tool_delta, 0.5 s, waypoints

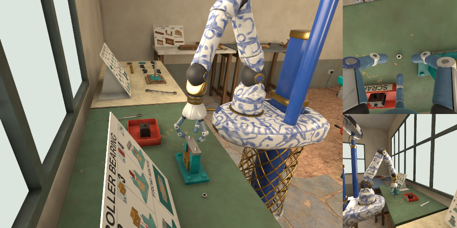R 97 460 702, 1 100 -1, -42 -1 -91, 56, tips 0 -36 137, 31 18 137, -31 18 137. Base. Camera 508, 1 46 89, 100 -2 0

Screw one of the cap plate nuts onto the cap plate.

R500499524500500500501t500500500i500500500m500500500 B500500500
